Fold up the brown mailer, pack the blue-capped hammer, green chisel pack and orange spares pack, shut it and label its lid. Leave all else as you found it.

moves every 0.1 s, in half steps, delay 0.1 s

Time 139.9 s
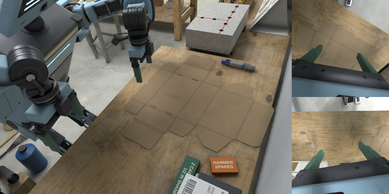C545 R432613336500600500532500595110e362552304 L482631416500600500530500595110e479587492

hold
R500494500e498488504 L500494500e502514496
R500478500e493468511 L500478500e505528492
R500462500e491452515 L500462500e503528486
R498454502e491446515 L500452500500500498500e499520482
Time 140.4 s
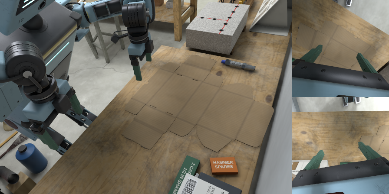C545 R432609336500600500532500595110e361546306 L482626416500600500531500595110e480591490

R500454500e493446513 L502454500e495514482
R500462500e497452510 L502464500500500500500e493512483
R502480500e502462506 L500482500e493518485
Le495522488
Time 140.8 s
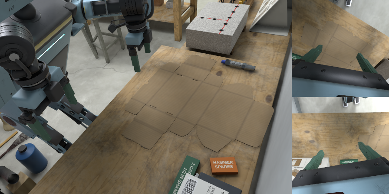C545 R432600336500600500532500595110e361535309 L482618416501600500531500595110e478594487

L500504500
hold
hold
hold
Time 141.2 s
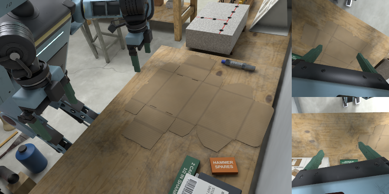C545 R432601336500600500532500595110e361535309 L482619416501600500531500595110e478596486

B501501499
B503504498
B507510495
R502500500 L502500502500500502500 B512516493
R504500502 B516520490
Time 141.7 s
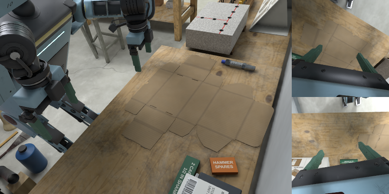C545 R434601337500600500533500595110e363535311 L484618417501600500532499595110e483596487

B519524488
B522528486
B524532484
B525534483
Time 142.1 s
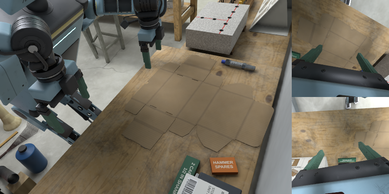C545 R442601342500600500536500593110e371535320 L496619420500600500535500594110e497596490

B527535482
B528535482
B528535482
B526534483
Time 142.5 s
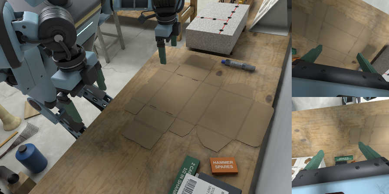C545 R453601348500600500541500591110e381535330 L511619423500600500540500591110e517596493

B525533484
B523530485
B520526486
B517522488
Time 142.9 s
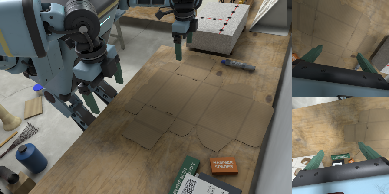C545 R463601354500600500546500589110e389535338 L525619426500600500545500589110e533596495

B514518491
B510513494
B506508496
hold
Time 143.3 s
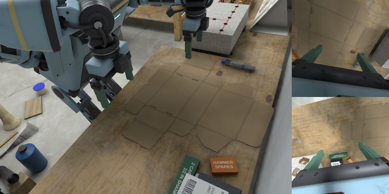C545 R469601356500600500548500588110e394535342 L532619427500600500547500588110e540596496

hold
hold
hold
hold
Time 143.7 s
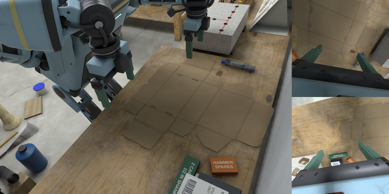C545 R468601356500600500548500588110e394535342 L532619426500600500547500588110e540596496

hold
R498500498
R497498492500504498500
R495494484502506496500
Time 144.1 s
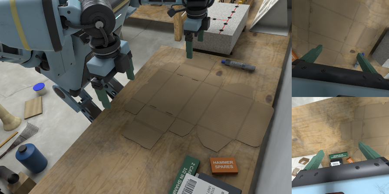C545 R468601356500600500548500588110e393535342 L532619426500600500547500588110e540596496

R492492475502510496500
R488492469504512496500e472508498
R485492463504514494500e466512497
R481492458507516492500e458520493
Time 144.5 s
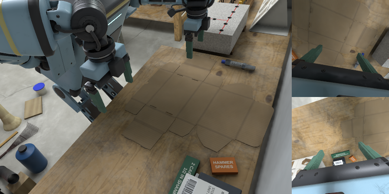C545 R466599350503600503555496583110e387538341 L532619426500600500547500588110e541596496

R476492452507520491500e455526490
R472494450509522491500e453530490
R470500447511522491500e451536488
R468506445513522491500e451544488
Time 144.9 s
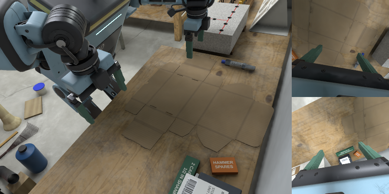C545 R461598339511599508566487574110e376545338 L532619426500600500547500588110e540596496

R468510445515522489500e453552486
R468516449519520489500e455558486
R470524453521520490500e459566485
R473536458523518490500e465570485
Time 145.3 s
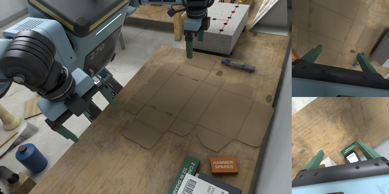C545 R454601328521596519575472559110e367558335 L532619426500600500547500588110e541596496

R481542464523516490500e473576484
R488550473525514492500e483582483
R497556482527510492500e495584482
R511560489527506492500e508586481
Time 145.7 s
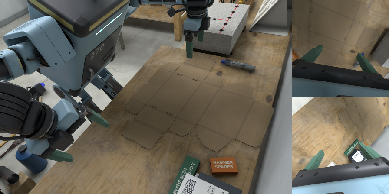C545 R450611321531589533579456543110e363576331 L532619426500600500547500588110e541596496

R522562500527502494500e522584478
R533564511526496496500e534584477
R546560522526492498500e548580480
R556556532524490500500e562572481
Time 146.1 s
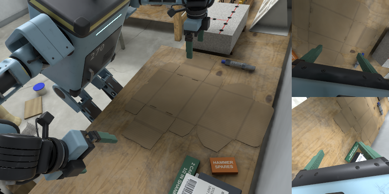C545 R456625322534579551577445534110e370594327 L532618426500600500547500588110e541596496

R565550539520486502500e570560483
R568544548516482501500e577550486
R574534554512480503500e585538489
R574528558508478505500e593526491
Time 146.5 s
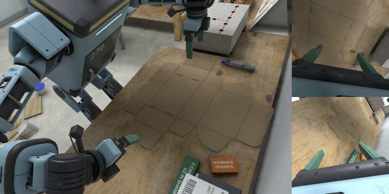C545 R471635332526571566573441534110e387605324 L532619426500600500547500588110e541596496

R574522560504476506500e595516495
R569516562501474508500e598500498
R565508561497474510500e598494504
R562500559493474509500e598482508
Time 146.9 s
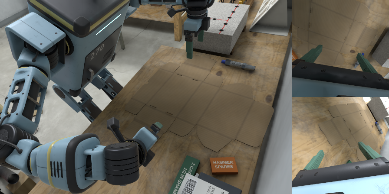C545 R486639345509570571569445547110e409607323 L532619426500600500547500588110e541596496

R554498556489474511500e593474511
R548494550485476513500e589468517
R543490543483478515500e584466523
R537486539483480515500e578458524
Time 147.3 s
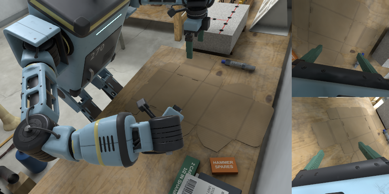C545 R498638357489576564563456564110e429600327 L532618426500600500547500588110e540596496

R530484532483482513500e568458525
R524482526481484513500e558458527
R522480522481488513500e554462528
R519482518481490513500e546466528
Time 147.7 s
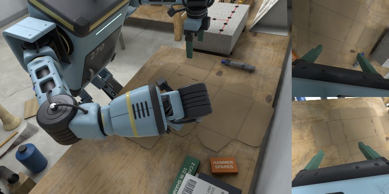C545 R504635364473582550557472577110e443591333 L532619426500600500547500588110e541596496

R515480513483490511500e540466527
R511482511485492509500e534470525
R509482509485494507500e528474522
R508488507488496505500e523478518
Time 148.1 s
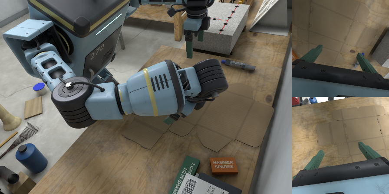C545 R507630366464585538554486583110e450585339 L532619426500600500547500588110e540596496

R506490504492496503500
R504494502494498502500
R502494502
hold
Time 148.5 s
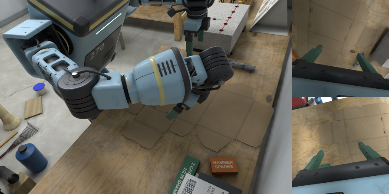C545 R508628367461586532552493585110e452582341 L532619427500600500547500588110e540596496

R500500500
hold
hold
R500536500500498502487 L482536505496504496496e506498523
R500574500500498502473 L461572507493510489493e509494537
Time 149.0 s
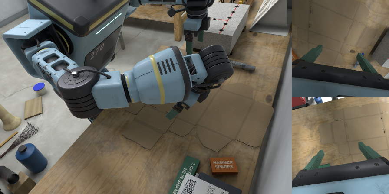C545 R508629367461587531552493585110e453584341 L532619426500600500547500588108e541595498

R500590500 L455586510493512487500e509494539
R502586498500500500481 L457586511493512489497e504510528
R500588500 L463588509493510491500e499534516
R500582500 L471592506494508494500e497550514
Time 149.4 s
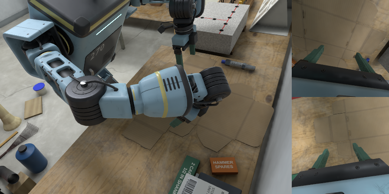C545 R508648367460586531551493585070e454593341 L522638429509599494555500584100e542598504

R500552500 L484596503e495552510
L492590501498502498500e493546508
R500500500 L498554502
L498518500
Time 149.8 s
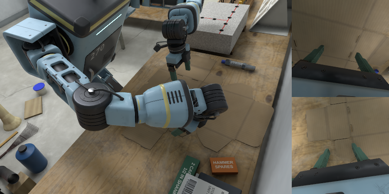C545 R508657367460586531551493585070e454596342 L519658430512599492557500582100e541607505

hold
L500500500
hold
hold
R504508504 L500518500
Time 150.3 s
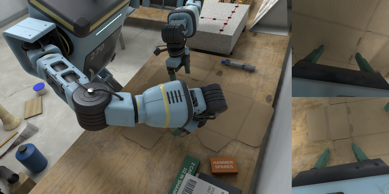C545 R508657367460586531551493585070e454596342 L519659429512599492557500582100e541608505

R505518508 L502534500500500502500
R507522511 L502534500
R507522511500498500500 L502524500
R504518506 L500520500
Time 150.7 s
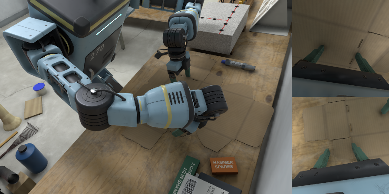C545 R509661369460586531551493586070e456599344 L519664429511599492558500582100e540611506

R502516502 L500528500
R504512502 L500528500500500502500
R504510502
R506506502
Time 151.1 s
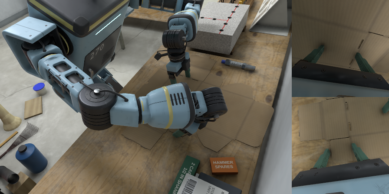C545 R509663370460586531551493586070e456600344 L519664429512599492558499582100e540611505

R509504507
R509498507
R506492504
R500492498
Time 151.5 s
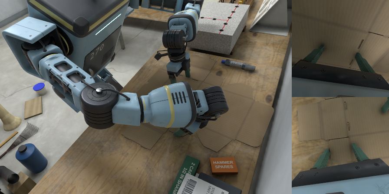C545 R510663371459586530551494586071e457600345 L519664429512599493558499582100e540611505

R498498494
R500506494
R502512498
R506510502e504496504
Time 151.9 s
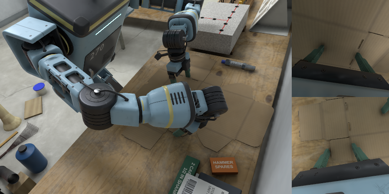C545 R510663370460586531551493586070e456600344 L519664429512599493558499582100e540611505

R508504507
R508500507
R506494504
R506480504504500496500
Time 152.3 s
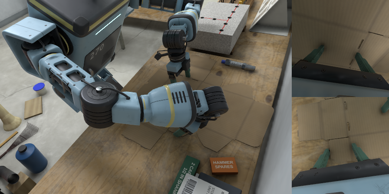C545 R510663371459586530551494586071e457599345 L519664429512599493558499582100e540611505

R506470504511500493500
R508462507521500488500
R509460509529500482500
R511460511538502477500
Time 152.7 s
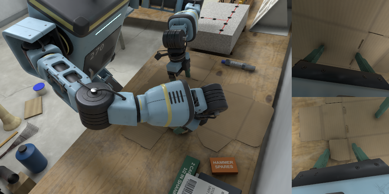C545 R510656372465585539550482585071e453598341 L519664429512599493558499582100e540611505

R511464509546504474487
R510478505549506470500
R506494500547508470475e448534472
R504512498538508475500
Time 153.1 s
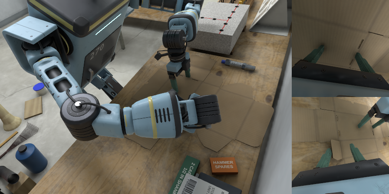C545 R512650373483573566545447571052e443604335 L519664429512599493558499582100e540611505

R504526496527506482479
R502532496517504489500
R502532498508502495486
R502530498
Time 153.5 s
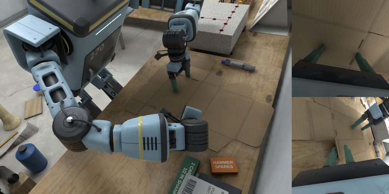C545 R512656373493562578541430558017e439611334 L519664429512599493558499582100e540611505

R502526498
R502514498
R502506498500500500487
hold
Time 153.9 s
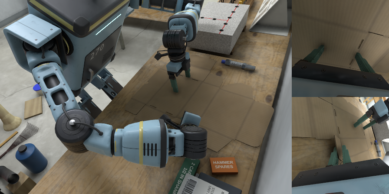C545 R512659373494561579540429558006e440612335 L519664429512599493558499582100e540611505

hold
hold
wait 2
R496496500492498477500
R492490501484498453500
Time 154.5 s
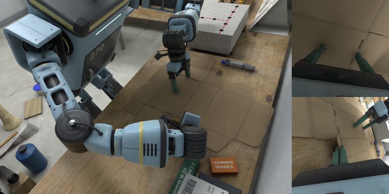C545 R512659373498563578535428559002e437612333 L519664429512599493558499582100e540611505

R488490503482496442500e419492463
R488490503484492443500e424494472
R488492503486488443500e427500478
R488494503487486441500
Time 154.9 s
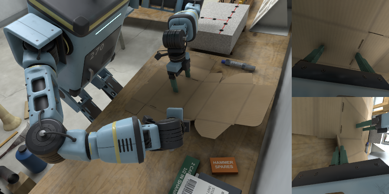C545 R509657374520567572505426567002e423611328 L519664429512599493558499582100e540611505

R488496501486482443500
R490496501486480445500
R490498501484476445500
R490498501484474445500
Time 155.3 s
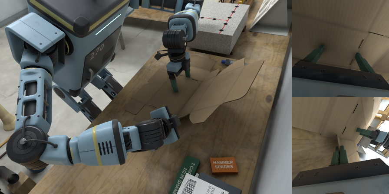C545 R506656375540558571462441571002e408615325 L519664429512599493558499582100e540611505

R492498501484470449500
R494500502482466450500e486512503
R496500500482462452500
R496500500481460456500
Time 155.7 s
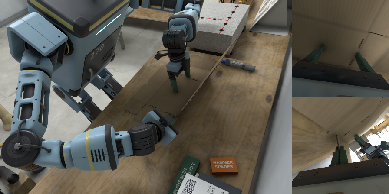C545 R504655375543550575428469562002e404619326 L519664429512599493558499582100e540611505

R500500500481456462500
R502500500483452467500
R506498498484448473500
R510498499486444479500e575498514
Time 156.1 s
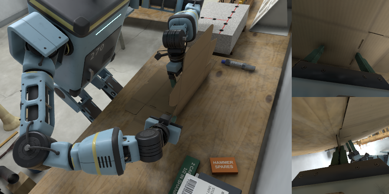C545 R504655375528549583406496534002e412623329 L519664429512599493558499581100e540611505

R512498499489442487500
R514500499489444491510
R516500499480448496507
R518502497470452500500
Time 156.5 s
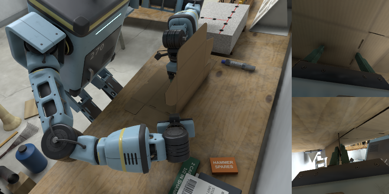C545 R507655375496556583400504492012e432620334 L519664429511599492558500581100e540611505

R518502499466454499500
R520504498466454497500
R522504500468452493497e572460534
R522506502473452492500e563464535
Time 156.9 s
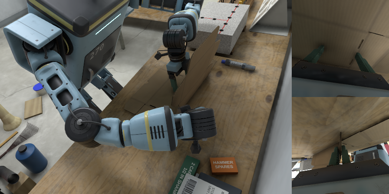C545 R510655375475572565408502462007e445615339 L519664429511599492558500582100e540611506

R522506500475452490503e553468534
R522506500477454488500e546466530
R516504499485470491500e527476518
R510502499494490498516e511490509
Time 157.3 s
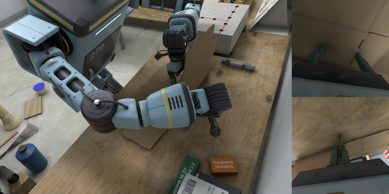C545 R513655375462584539427499432009e457606347 L519664429511599492557500582100e540611505

hold
R502504500500500500500
hold
R502496494498504500513
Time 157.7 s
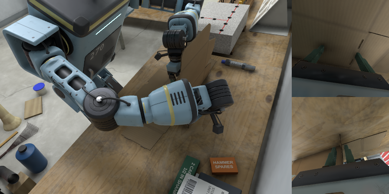C545 R514655375462584539427499431026e458606347 L519664429512599493557499582100e540611505

R506462474492522495500
R506432452485540493503
R482446442486550495500
R456478444492554497500e407490432
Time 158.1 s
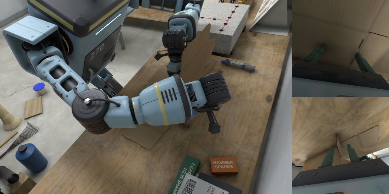C545 R513645367476589539412497452042e449601339 L519664429512599492557499582100e540611505

R440496445496556498500
R436498449498556500503
R435502463498554500500
R435504481498554500500
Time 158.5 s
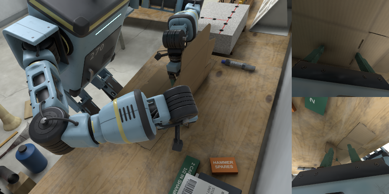C545 R499644356495590542400498492045e425602326 L519664429512599493557499582100e540611505

R435504507496556500500
R435506531494556500506e395486482
R438506553492554499500
R440506570492552501507
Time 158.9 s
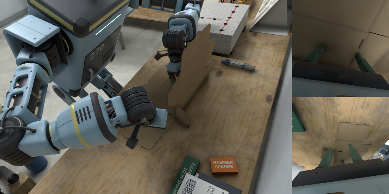C545 R484645362513592536406500534051e403600322 L519664429512599492557499582100e540611505

R455502589488540503500
R472498604484526505509
R489494613481514509500
R499494614479504510508
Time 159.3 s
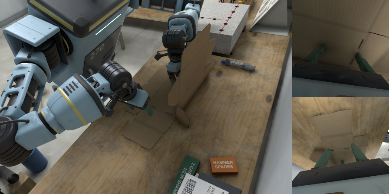C545 R477644384517596521416504554067e409600322 L519664429512599492557499582100e540611505

R505498615479500510500e656498536
R505508615481500509506e658496555
R503526611485500507500
R502546604487500507503
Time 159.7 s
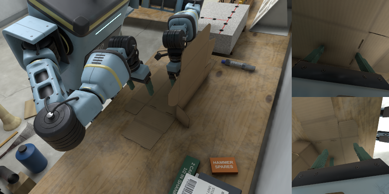C545 R477645406513599508415507553081e435600330 L519664429512599493557499582100e540611505

R501570584492500505500
R501584558496500504500
R502556528
R501520508500500500500
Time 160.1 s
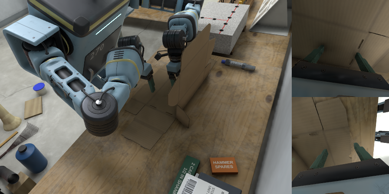C545 R477660423509600502415507552084e455610346 L519664429512599493557499582100e540611505

hold
hold
hold
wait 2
R504502496
